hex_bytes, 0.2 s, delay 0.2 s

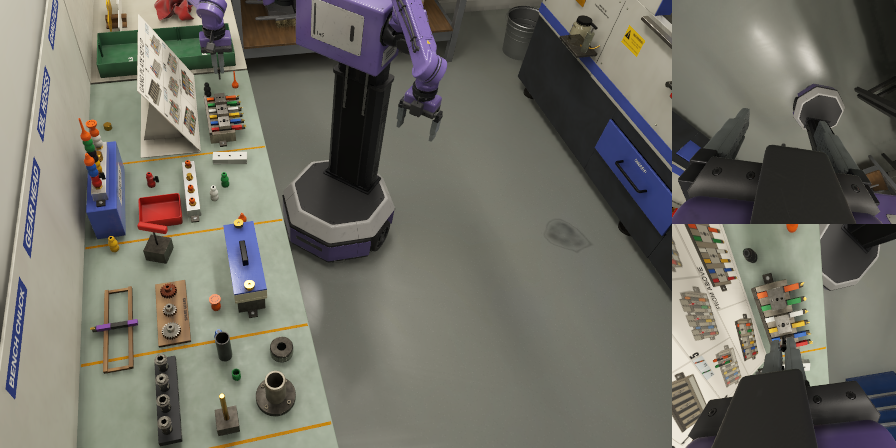R -315 1141 1599, 0 100 -1, 98 0 19, 9. L 299 1105 1303, 0 100 0, -85 0 52, 94. Base. Camera 1351, 4 76 64, 100 -6 0

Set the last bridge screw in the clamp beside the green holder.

82F8089358017F07A9FFF800800800800800800000800800800
